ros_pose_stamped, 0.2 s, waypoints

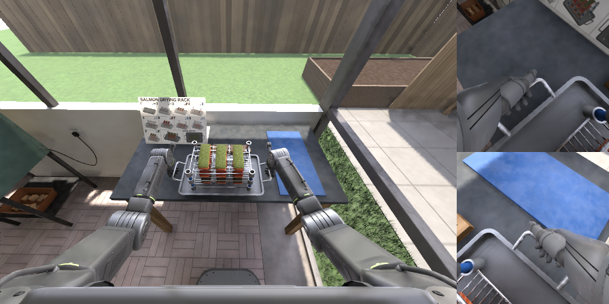R 608 -177 76, 23 62 -75, 17 -79 -59, 0, tips 53 81 67, 19 67 86, 4 60 87, -11 57 83, -26 56 74. L 611 245 75, 21 -62 -76, -18 -79 59, 0, tips 53 -81 67, 19 -67 86, 4 -59 86, -11 -57 83, -27 -56 74. Base. Head 0 49. Camera 143 -1 755, 65 0 -76, 0 -100 0
right_pose: {position: {x: 0.6084, y: -0.1775, z: 0.0760}, orientation: {x: -0.936, y: -0.043, z: -0.135, w: 0.323}}
right_gripper: {position: 0.0000}
right_thumb: {thumb_x: 0.0529, thumb_y: 0.0807, thumb_z: 0.0667}
right_index: {index_x: 0.0192, index_y: 0.0668, index_z: 0.0859}
right_middle: {middle_x: 0.0041, middle_y: 0.0598, middle_z: 0.0871}
right_ring: {ring_x: -0.0108, ring_y: 0.0568, ring_z: 0.0826}
right_little: {little_x: -0.0265, little_y: 0.0557, little_z: 0.0735}
left_pose: {position: {x: 0.6106, y: 0.2455, z: 0.0754}, orientation: {x: 0.936, y: -0.049, z: 0.131, w: 0.323}}
left_gripper: {position: 0.0000}
left_thumb: {thumb_x: 0.0526, thumb_y: -0.0809, thumb_z: 0.0667}
left_index: {index_x: 0.0190, index_y: -0.0671, index_z: 0.0862}
left_middle: {middle_x: 0.0042, middle_y: -0.0594, middle_z: 0.0864}
left_ring: {ring_x: -0.0111, ring_y: -0.0572, ring_z: 0.0830}
left_little: {little_x: -0.0265, little_y: -0.0558, little_z: 0.0738}
base: {forward: 0.0000, left: 0.0000, turn_left: 0.000}
head: {pan: -0.001, tilt: 0.849}

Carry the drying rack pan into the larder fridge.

right_pose: {position: {x: 0.6062, y: -0.1782, z: 0.0810}, orientation: {x: -0.939, y: -0.043, z: -0.134, w: 0.314}}
right_thumb: {thumb_x: 0.0522, thumb_y: 0.0809, thumb_z: 0.0665}
right_index: {index_x: 0.0196, index_y: 0.0624, index_z: 0.0840}
right_middle: {middle_x: 0.0041, middle_y: 0.0597, middle_z: 0.0870}
right_ring: {ring_x: -0.0106, ring_y: 0.0570, ring_z: 0.0830}
right_little: {little_x: -0.0260, little_y: 0.0537, little_z: 0.0726}
left_pose: {position: {x: 0.6084, y: 0.2469, z: 0.0801}, orientation: {x: 0.939, y: -0.049, z: 0.131, w: 0.315}}
left_thumb: {thumb_x: 0.0531, thumb_y: -0.0809, thumb_z: 0.0667}
left_index: {index_x: 0.0197, index_y: -0.0635, index_z: 0.0842}
left_middle: {middle_x: 0.0041, middle_y: -0.0590, middle_z: 0.0867}
left_ring: {ring_x: -0.0111, ring_y: -0.0571, ring_z: 0.0829}
left_little: {little_x: -0.0261, little_y: -0.0543, little_z: 0.0734}
base: {forward: -0.0262, left: 0.0098, turn_left: 0.003}
